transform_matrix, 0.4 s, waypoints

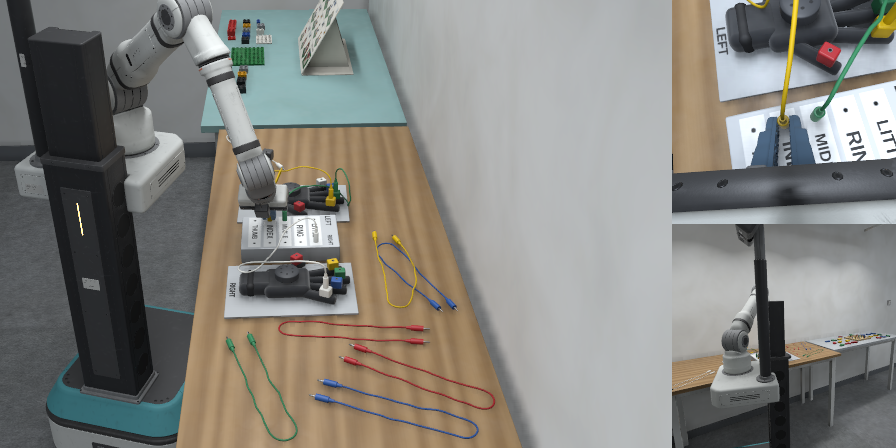R -76 -434 65, 58 9 -81, 18 -98 2, 11. Base. Camera -1698 -1009 1051, 84 21 -51, 25 -97 1
matrix: 0.794 0.177 0.582 -0.076 0.155 -0.984 0.087 -0.434 0.588 0.021 -0.809 0.065; gripper: 0.011
base: 0.000 0.000 0.000

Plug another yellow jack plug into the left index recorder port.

matrix: 0.798 0.177 0.576 -0.076 0.157 -0.984 0.085 -0.434 0.582 0.023 -0.813 0.064; gripper: 0.000
